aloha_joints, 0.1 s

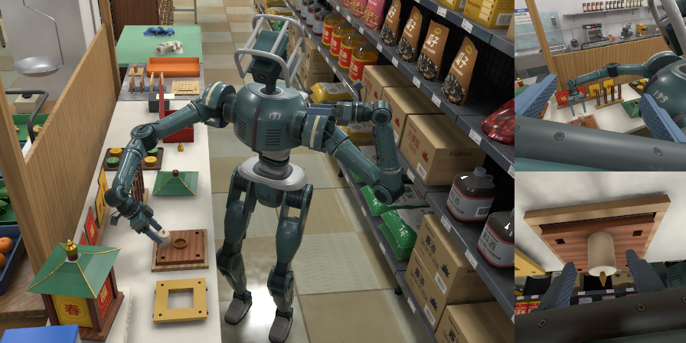R joints 74 33 -84 56 -64 87 69, 526 -184 86, -31 49 -82, -78 -62 -8, 66. L joints 34 61 38 128 -39 76 -21, 236 233 548, 24 -97 -7, -93 -20 -32, 110. Torso joints 457. Base. Camera 1482 619 1154, -76 -35 -55, -43 90 4
[0.591, 1.056, 0.659, 2.227, -0.674, 1.324, -0.372, 1.00, 1.296, 0.582, -1.474, 0.981, -1.124, 1.520, 1.209, 0.60, 0.457, 0.000, 0.000, 0.000]

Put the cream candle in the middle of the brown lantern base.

[0.591, 1.056, 0.660, 2.227, -0.674, 1.324, -0.372, 1.00, 1.335, 0.609, -1.485, 1.069, -1.157, 1.511, 1.267, 0.60, 0.457, 0.000, 0.000, 0.000]
